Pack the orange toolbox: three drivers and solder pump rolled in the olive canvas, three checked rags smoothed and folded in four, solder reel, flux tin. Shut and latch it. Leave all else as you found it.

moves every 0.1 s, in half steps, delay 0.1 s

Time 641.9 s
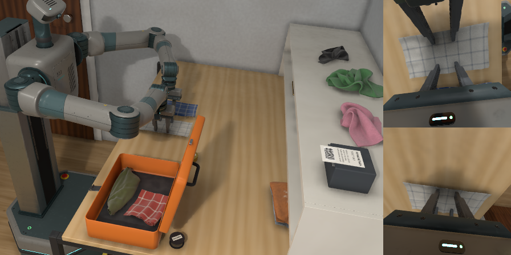C535 R484768621506595531402500519038e455689521 L489769642497599483402500520038e467696734

R498504501500500500490 L497504499500500500490
R500504500500500500490 L497504499500500500490
R499504498500500500490 L497504499500500500490
R500506500500500500490
R497506499500500500494 L499504498500498500490
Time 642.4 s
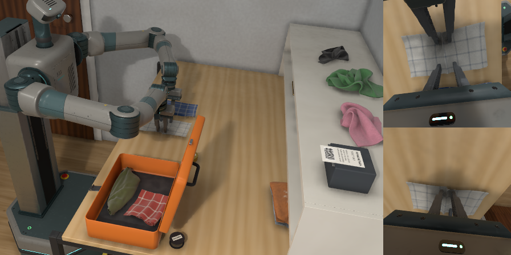C535 R485768621506595531402500520019e455689521 L488769642497599483402500520028e467696734

L499504498500498500490
R497504499 L499506498500500500490
L497506499500500500494
R497506499 L498504501
hold
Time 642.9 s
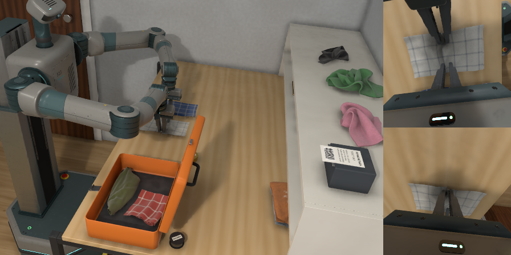C535 R485768621506595531402500520013e455689521 L488769641497599483402500519013e467696734

hold
hold
R497502499 L498502501
R498500496 L498500501
hold
hold
hold
R497498499 L497498499
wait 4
